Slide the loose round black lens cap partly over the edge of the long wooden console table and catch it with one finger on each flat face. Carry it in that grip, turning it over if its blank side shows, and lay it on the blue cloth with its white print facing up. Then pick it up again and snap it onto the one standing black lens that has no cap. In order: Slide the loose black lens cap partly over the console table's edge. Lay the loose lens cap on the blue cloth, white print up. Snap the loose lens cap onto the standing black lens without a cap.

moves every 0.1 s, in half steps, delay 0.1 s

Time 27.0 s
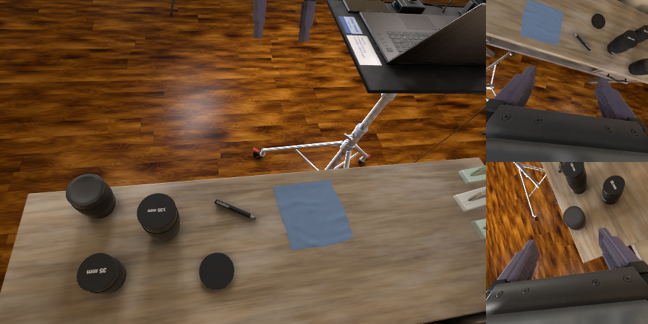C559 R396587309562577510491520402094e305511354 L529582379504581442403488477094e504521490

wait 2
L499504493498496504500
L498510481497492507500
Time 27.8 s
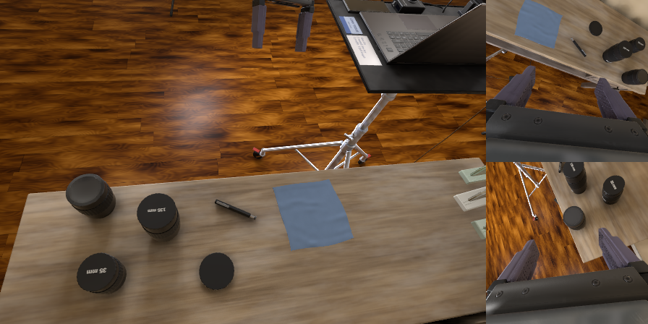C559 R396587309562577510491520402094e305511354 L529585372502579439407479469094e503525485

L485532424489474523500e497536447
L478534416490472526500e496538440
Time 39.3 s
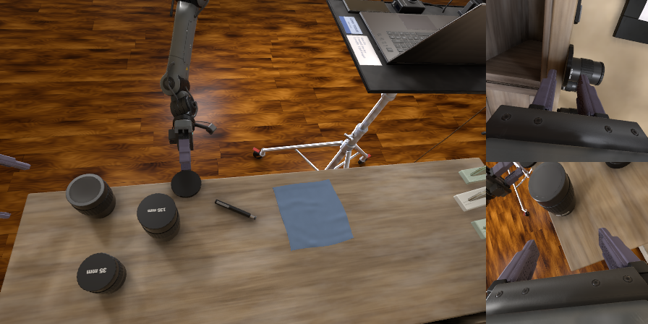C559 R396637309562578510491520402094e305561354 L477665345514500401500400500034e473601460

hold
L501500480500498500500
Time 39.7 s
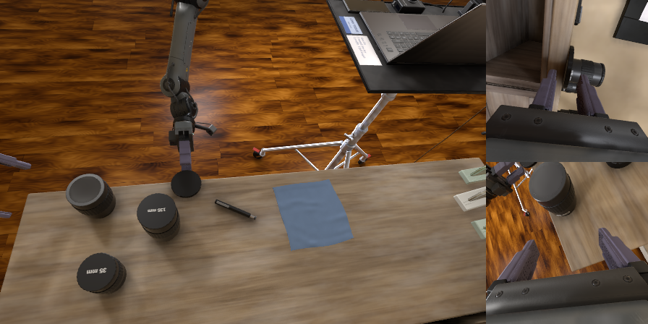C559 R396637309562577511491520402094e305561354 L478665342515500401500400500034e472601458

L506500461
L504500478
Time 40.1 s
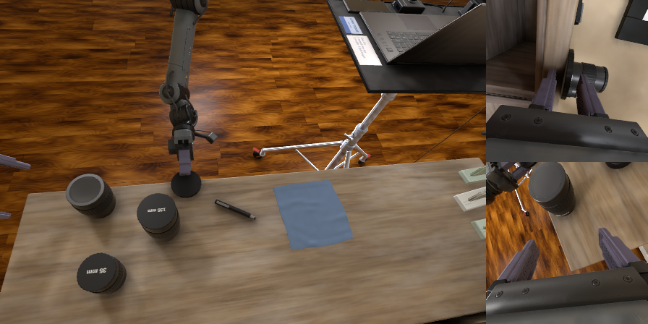C559 R396637309562577510491520402094e305561354 L478664335515500401500400500034e472602453

L499500502500500500466
hold
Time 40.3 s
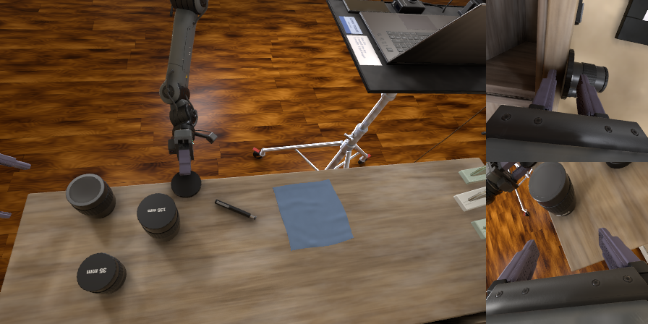C559 R396637309562577510491520402094e305561354 L478664336515500401500400500034e472602453

hold
hold
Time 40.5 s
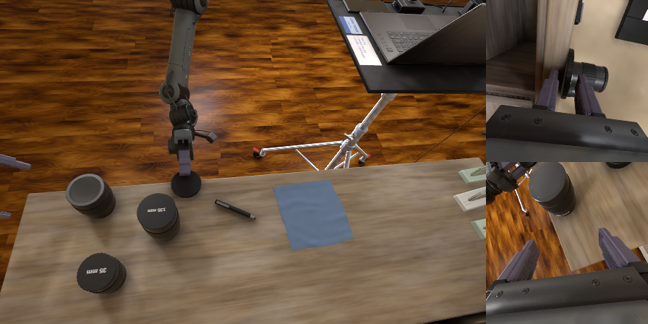C559 R396637309562577510491520402094e305561354 L478664336515500401500400500022e472602453

hold
hold
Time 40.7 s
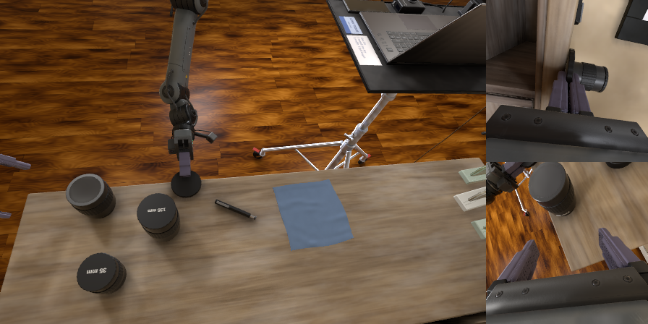C559 R396637309562577510491520402094e305561354 L478664336515500401500400500007e472602453

L500498500
L501484498
L504468495
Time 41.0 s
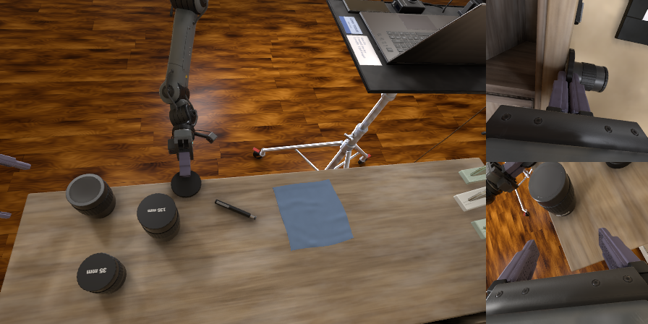C559 R396637309562577510491520402094e305561354 L478664336515500401500400500007e472602453

L518458486
L531452477
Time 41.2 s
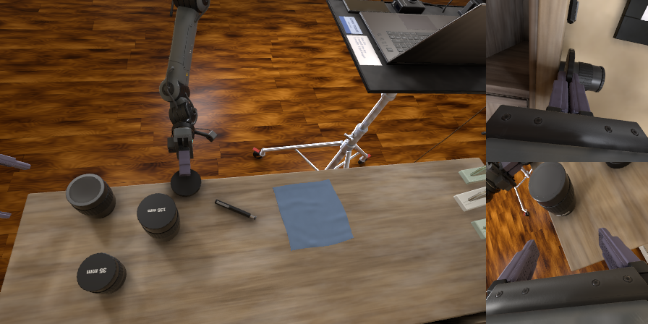C559 R396637309562577510491520402094e305561354 L479661335515500401500400500007e474602455

L542446469
L546446464
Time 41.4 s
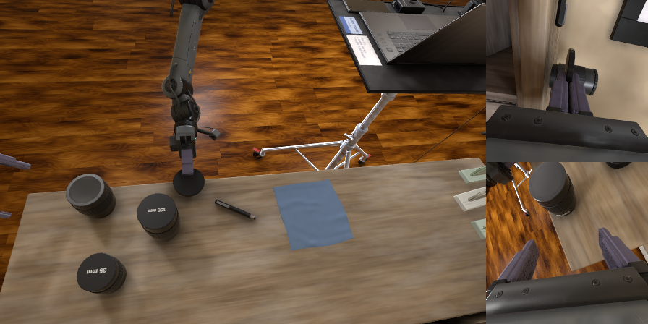C559 R396637309562577510491520402094e305561354 L482655333515500401500400500007e478601456

L539458470
L526472479
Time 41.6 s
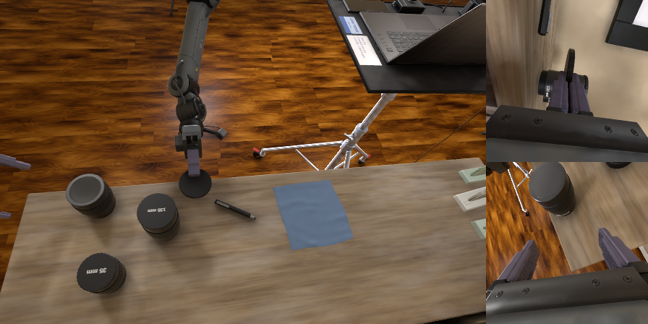C559 R396637309562577510491520402094e305561354 L487649329515500401500400500007e483599456

L512486493
hold
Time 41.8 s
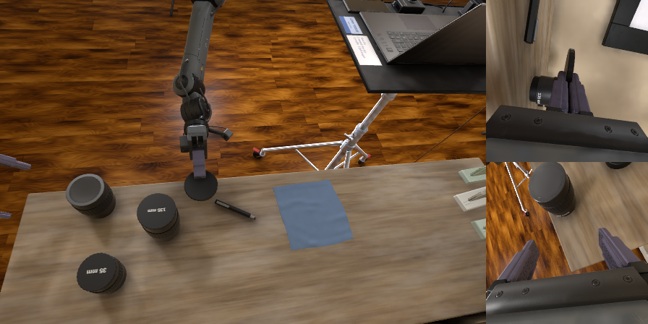C559 R396637309562577510491520402094e305561354 L490646326515500401500400500007e485598455

hold
hold
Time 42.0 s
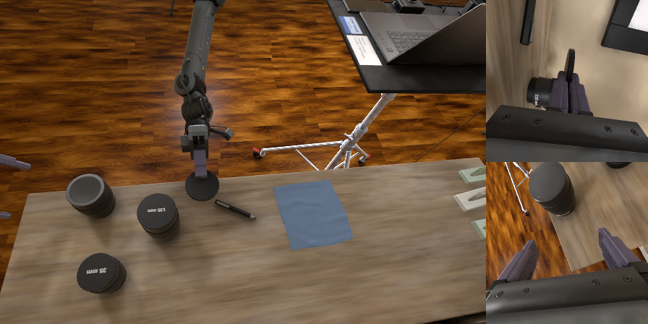C559 R396637309562577510491520402094e305561354 L491645326515500401500400500007e486598455

L500500500493500543500
L500500500485500591500
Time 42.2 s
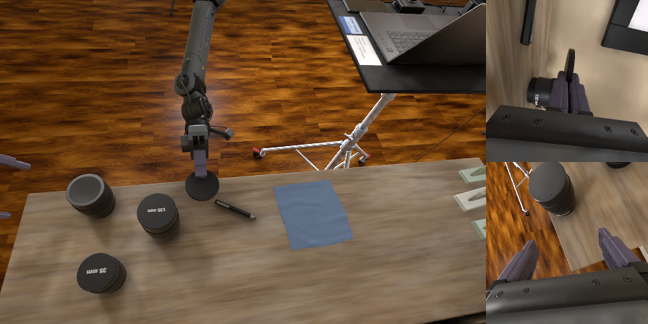C559 R396637309562577510491520402094e305561354 L491645326515500401505400501007e486598455

L497502501485500606500
L498500499485500606500
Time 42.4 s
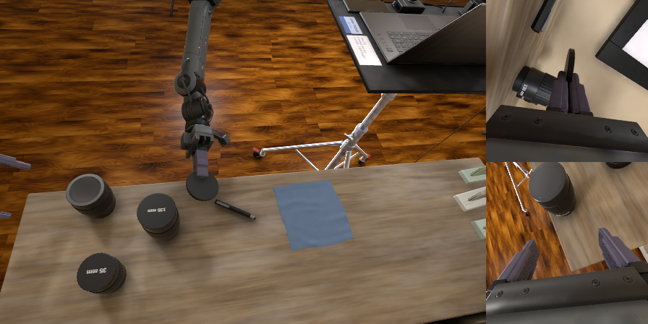C559 R396637309562577510491520402094e305561354 L491645326516500401543410507007e482599457

L501500498483500605500
L500500500483500605500
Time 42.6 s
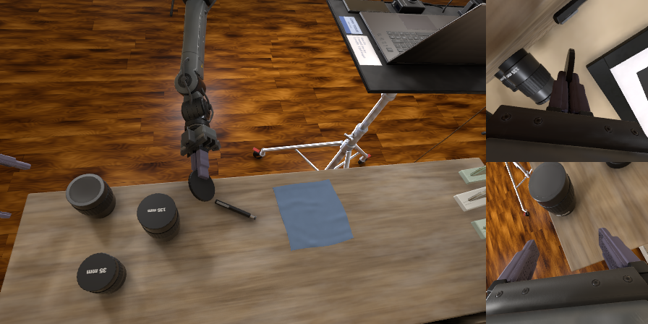C559 R396637309562577510491520402094e305561354 L491645326516500401575435512007e478600458

L500500500483500605500
L500500500483500605500
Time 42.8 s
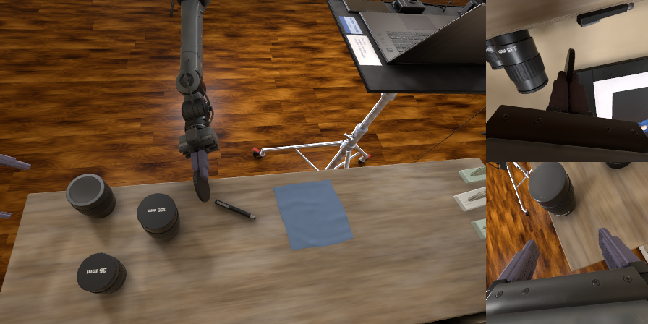C559 R396637309562577510491520402094e305561354 L491645326516500401594471515007e473601459

L500500500483500605500
L500500500483500605500
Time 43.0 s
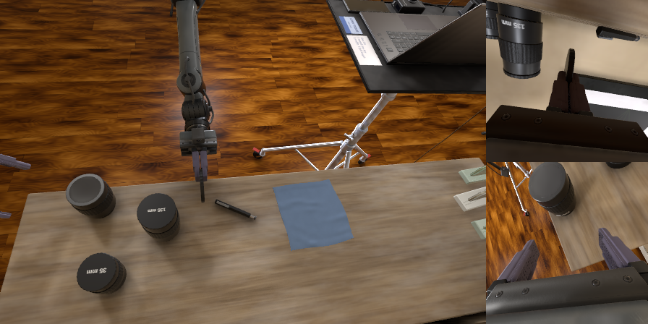C559 R396637309562577510491520402094e305561354 L491645326516500401598511516007e468602459

L500500500485502606500
L504500500485500600500
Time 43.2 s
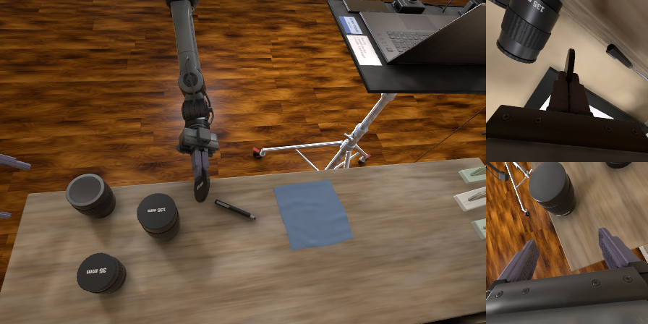C559 R396637309562577510491520402094e305561354 L491646326516500401585550514007e464603458

L525498499492494567500
L546500496501488536500
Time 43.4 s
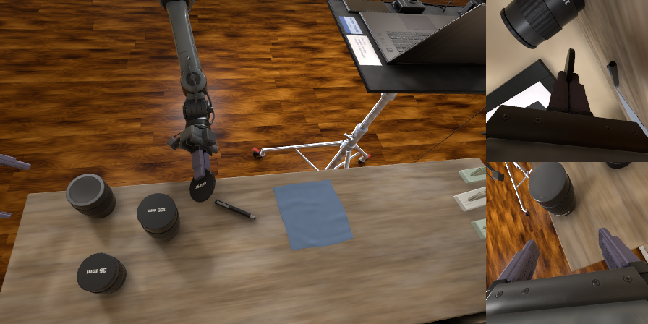C559 R396637309562577510491520402094e305561354 L492645326516501401563577511007e459603457

L571498492508484526500
L584498492511480528500
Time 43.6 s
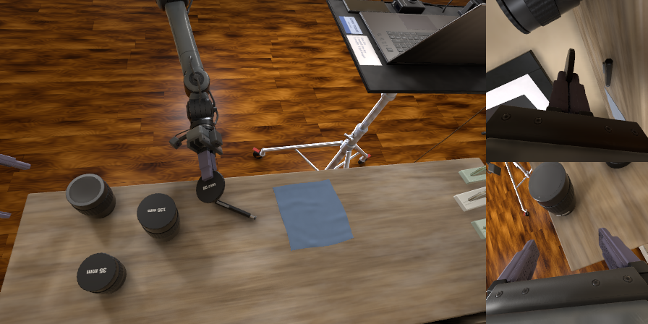C559 R396637309562577510491520402094e305561354 L498646326521504402553583515007e458603456

L588498491513480528500
L588500491513480528500
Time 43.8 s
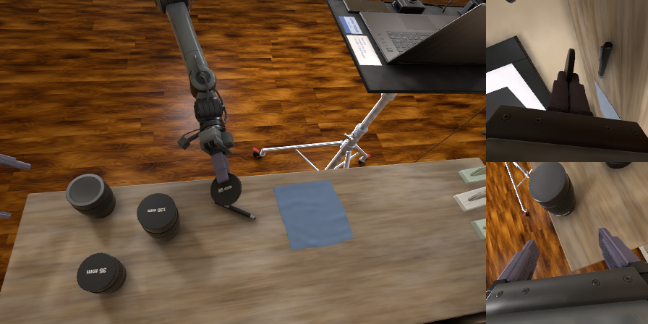C559 R396637309562577510491520402094e305561354 L510645324529514405539589525007e458604452

L588500491513478528500
L588500493513478528500
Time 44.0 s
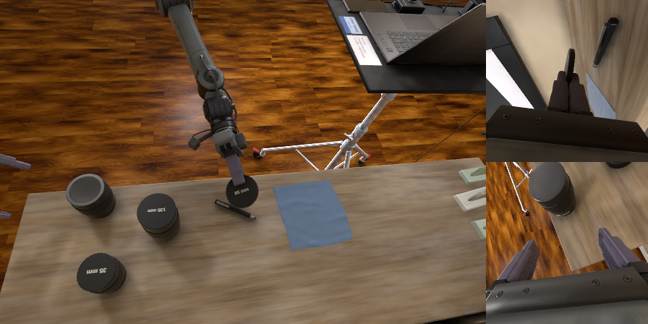C559 R396637309562577510491520402094e305561354 L518645324533520408530591530007e459604451

L586500492513480528500
L588500493513480528500
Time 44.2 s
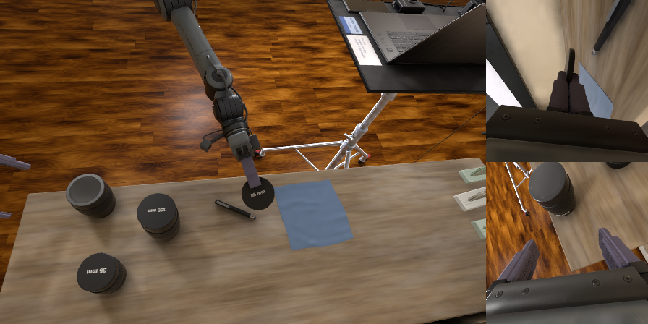C559 R396637309562577510491520402094e305561354 L527645323538528412517592536007e461604447

L588500493512478530500
L585500494510478529500
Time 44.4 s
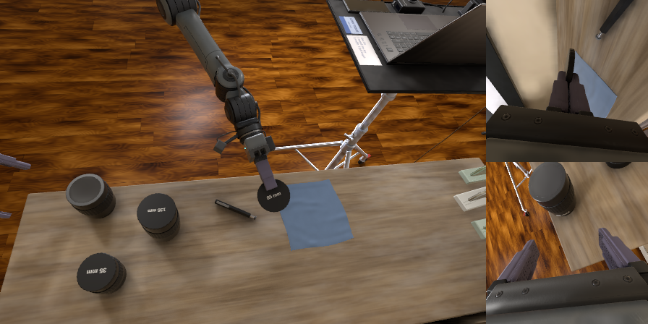C559 R396637309562577510491520402094e305561354 L537645322541537416504591542007e464604442

L587506495511480528500
L588514493513480528500
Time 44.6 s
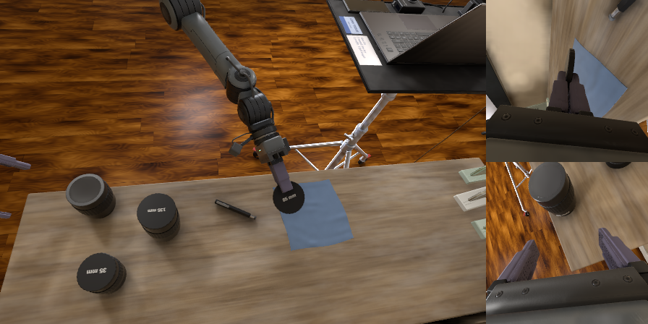C559 R396637309562577510491520402094e305561354 L549646321543547423487588546007e471603433

L580528494511484523500
L567540495507488517500
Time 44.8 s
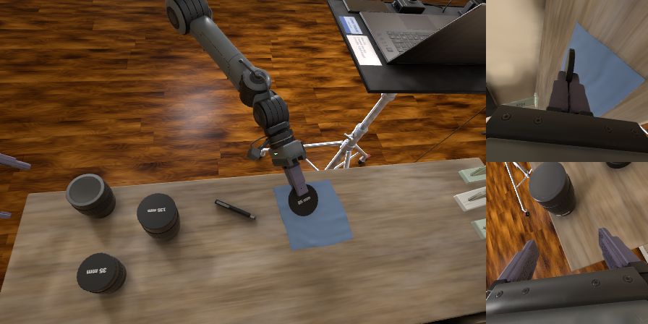C559 R396637309562577510491520402094e305561354 L558649320543554428475584548007e477601427

L541540498505492509500
L519530498503496504514
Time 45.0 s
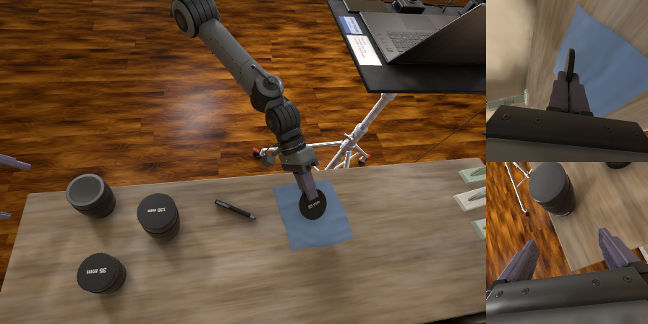C559 R396637309562577510491520402094e305561354 L563652320543557430471582548007e479600424

L504518500
hold
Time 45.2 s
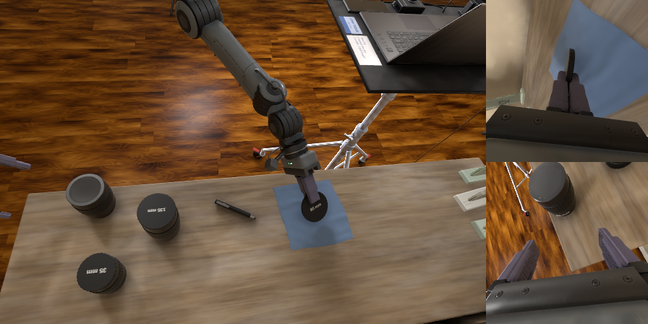C559 R396637309562577510491520402094e305561354 L564656320543558431469582549012e482598421

hold
L497500501
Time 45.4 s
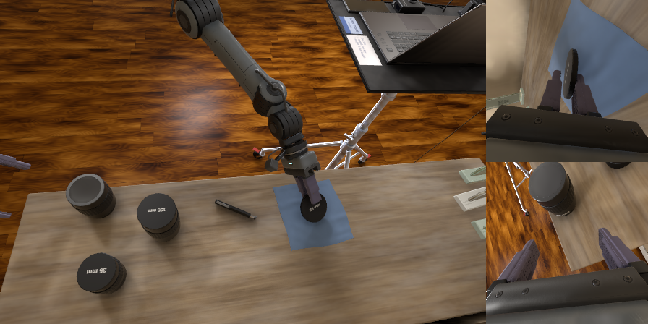C559 R396637309562577510491520402094e305561354 L565656320544558431470582549021e482598421

L493506510
L489512519
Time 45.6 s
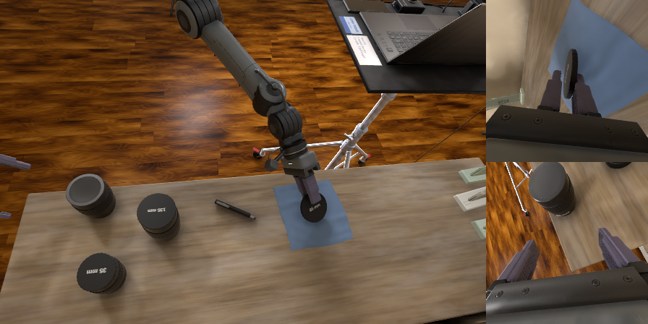C559 R396637309562577510491520402094e305561354 L564656320544558431470582549021e481598421

L487518523
L487518523
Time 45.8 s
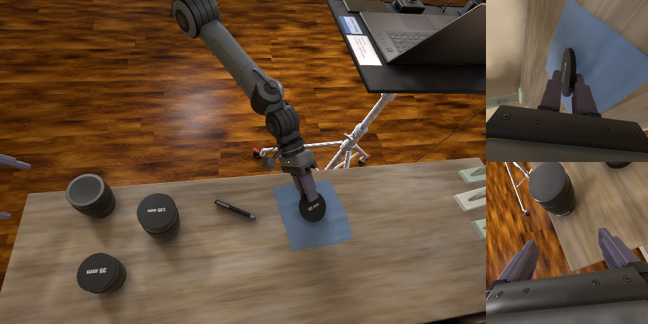C559 R396637309562577510491520402094e305561354 L563657323544558431470582549021e480599423

L484508523500502500500
L482496529502504496500
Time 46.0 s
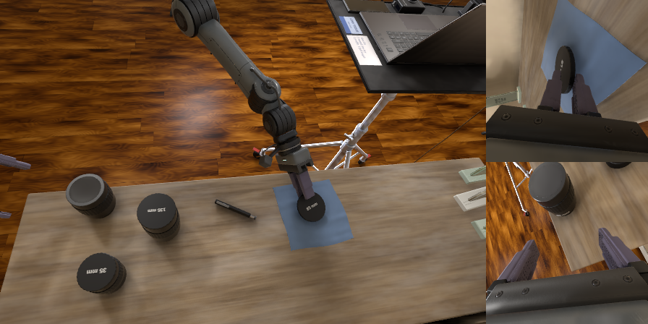C559 R396637309562577510491520402094e305561354 L561659325543558431470582549021e479600425

L483468527506508487500
L486444520510514483500
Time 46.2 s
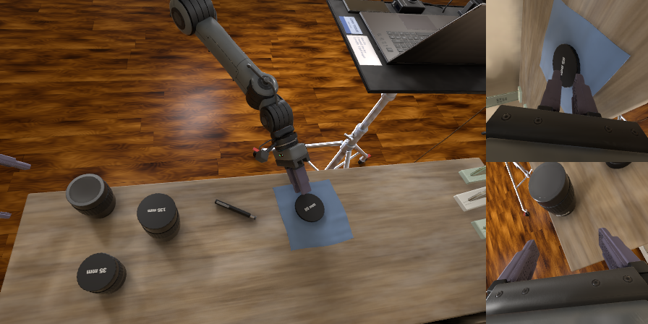C559 R396637309562577510491520402094e305561354 L559658328543557431473582551021e477601429

L492442512510514483500e505502540
L496452509509512486500
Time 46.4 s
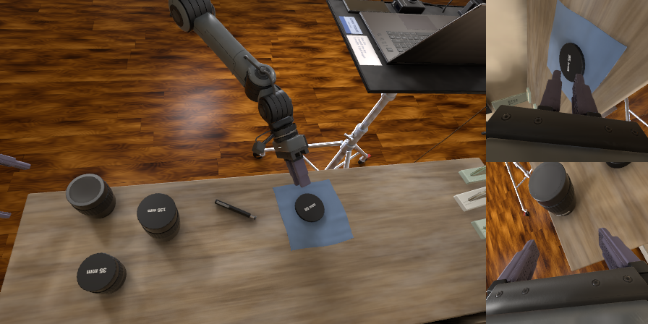C559 R396637309562577511491520402094e305561354 L558651330544557431482581555021e475602434

L497474505506508492500
hold
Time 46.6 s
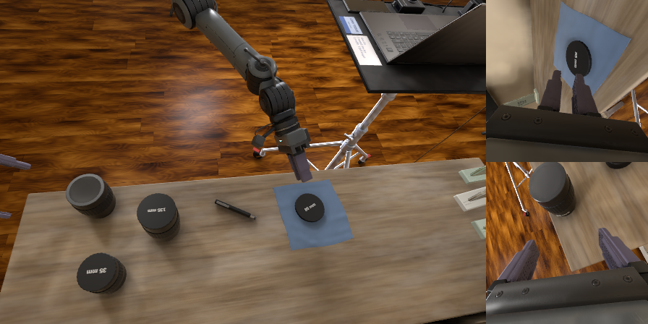C559 R396637309562577510491520402094e305561354 L557646331544557431488580558021e476602438

hold
hold
R482498491499502502500 L500500500519526469500
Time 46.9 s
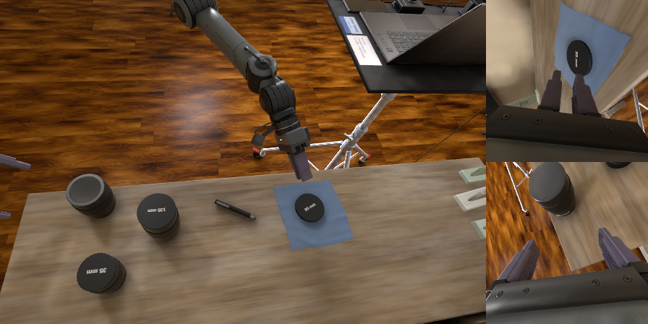C559 R396637309562577510491520402094e305561354 L557646331543558431489580559021e477602438

R460496481497504505500 L500500500539552437500
R443494475498506508500 L502500501546560427500
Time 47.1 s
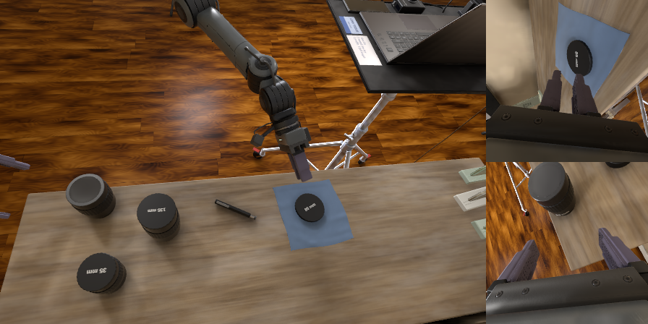C559 R395637308562578510491520402094e304561354 L557646331543557430501577564021e479601440

R436494471498508508500 L500500500546562427500
R441494474499508506500 L498500499546562427500
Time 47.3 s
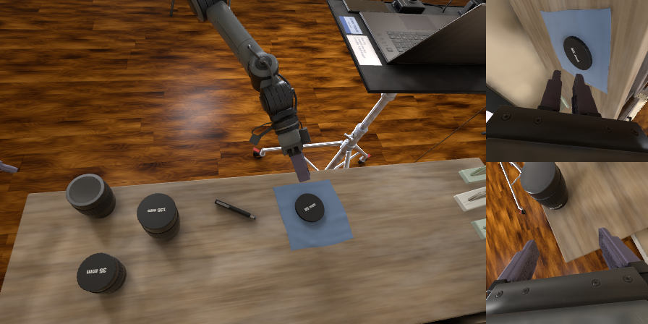C559 R389637306560580508488519403094e302559354 L557646331544558431537559572021e487599445

R457496484499506506500 L499500502547562425500
R478498491 L502500501545562424500
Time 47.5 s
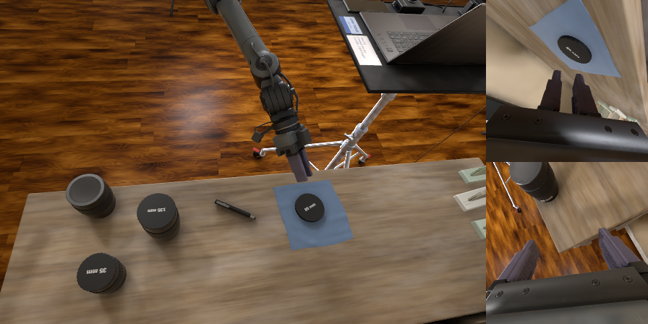C559 R381636302558582505484518403094e298557355 L557646331543558431573523565021e499592450

L503500499544560426500e574448511
L500500500546560427500
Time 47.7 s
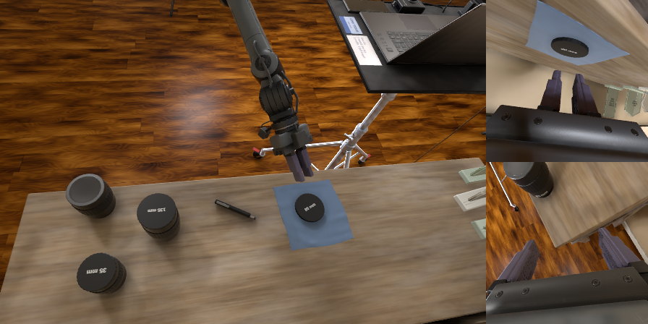C559 R379636302557582505483517403094e297556355 L557646331543557430586498551021e503590451

R500500500 L500500500546560427500
L500500500546560427500
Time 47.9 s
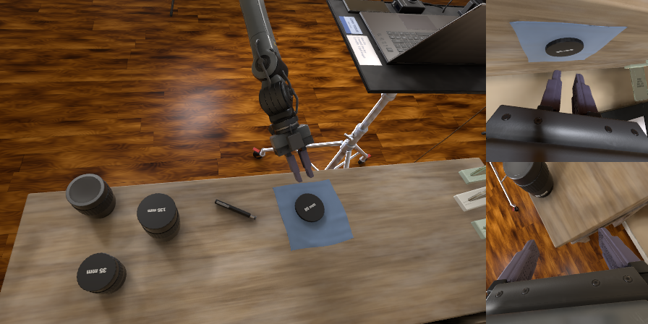C559 R379636302557582505483517403094e297556355 L557646331544557430590465527021e511584452

L500500500547562425500
L500498500547562425500
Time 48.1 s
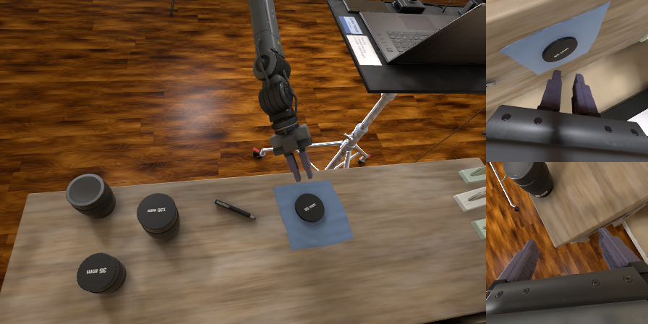C559 R379636302557582505483517403094e297556355 L557646331544557430579438499021e517578451

L500500500546560427500
L500500500546560427500
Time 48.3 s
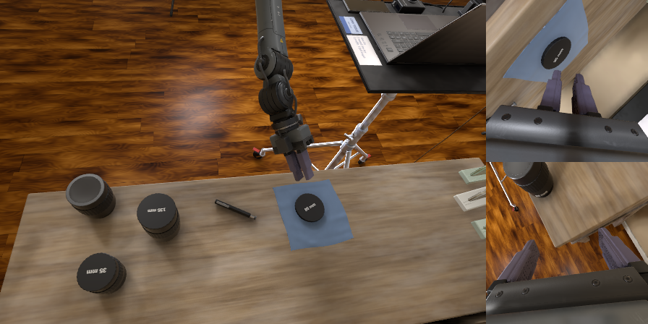C559 R379636302557582505483517403094e297556355 L557646331543557430554421469021e522572449

L500500500546560427500
L500500500547562425500
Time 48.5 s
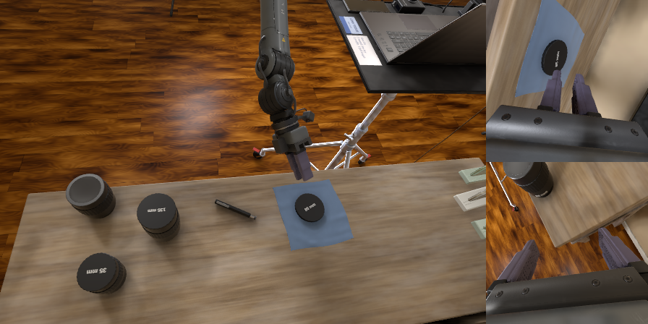C559 R379636302557582505483517403094e297556355 L557646331543557430521418446021e526568447

L501500498546562427500
L501500498546560427500
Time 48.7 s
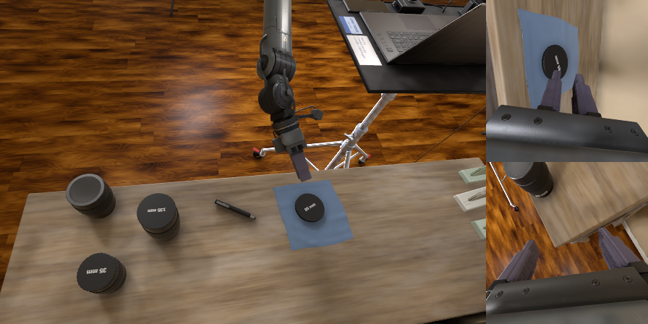C559 R379636302557582505483517403094e297556355 L557646331543557430484429432021e529564444

L501500498545556430540
L503508490533536449540
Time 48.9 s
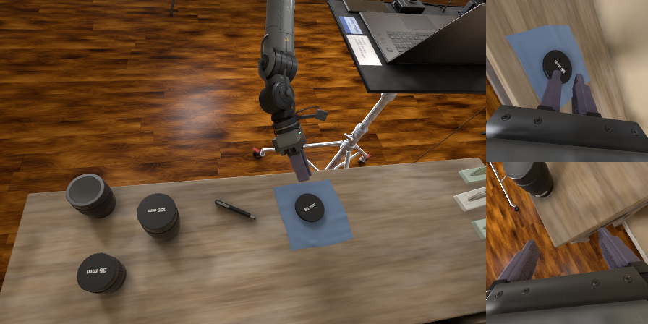C559 R379636302557582505483517403094e297556355 L558646331543557430450451429021e530561442

L510514478521514470540
L512520470518506480540
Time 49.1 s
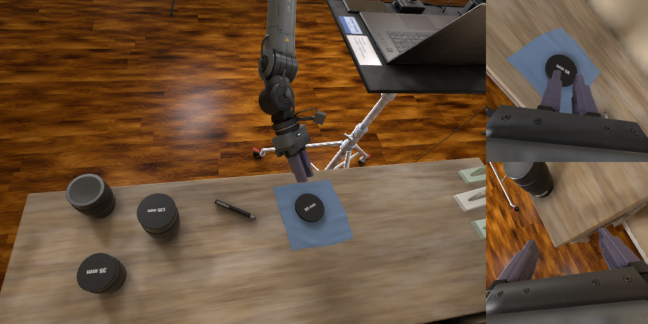C559 R379636302557582505483517403094e297556355 L558647330545557432431473432025e531560440

L516520466519504478540
L515518469517504479540
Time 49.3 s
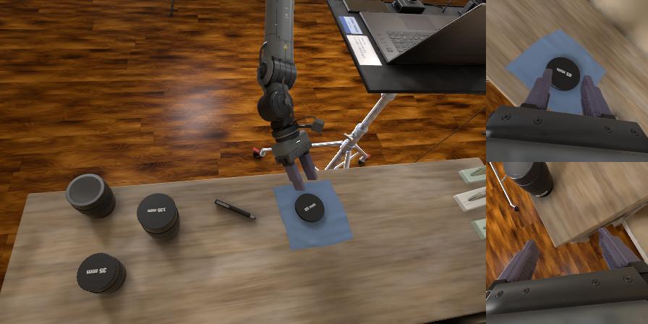C559 R379636302557582505483517403094e297556355 L559649327548558434428484433053e529563436

L509514476514502485500
L506508487508500493500
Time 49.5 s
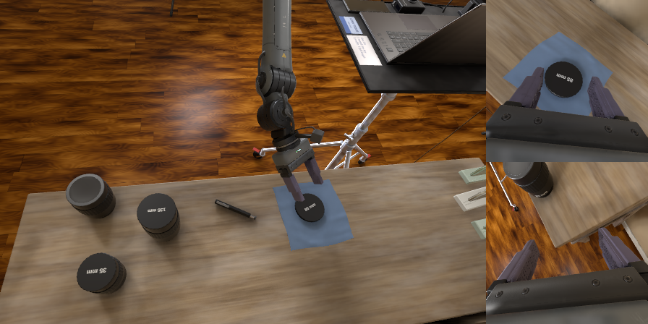C559 R379636302557582505483517403094e297556355 L561651323552558438426494433078e526566431

hold
L499500502500500500500
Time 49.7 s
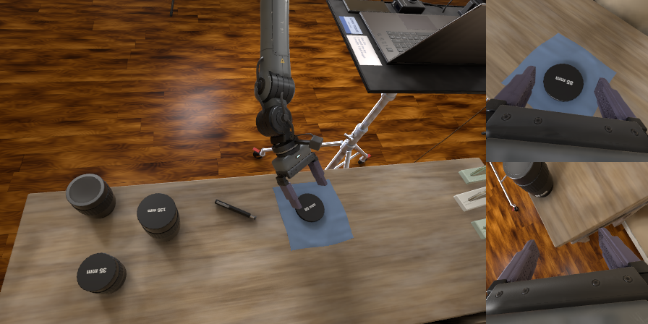C559 R379636302557582505483517403094e297556355 L562652322554559440426499433093e525568429

hold
L500500500
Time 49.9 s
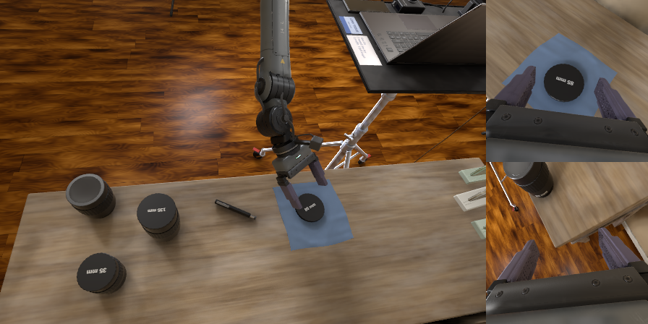C559 R379636302557582505483517403094e297556355 L562652322554559439426499433093e525567429

hold
hold
hold
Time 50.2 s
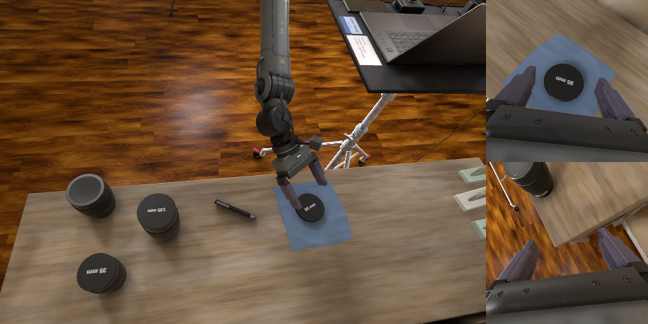C559 R379636302557582505483517403094e297556355 L562652322554559439426499433093e525567429

L508514493
L515526483501500498500
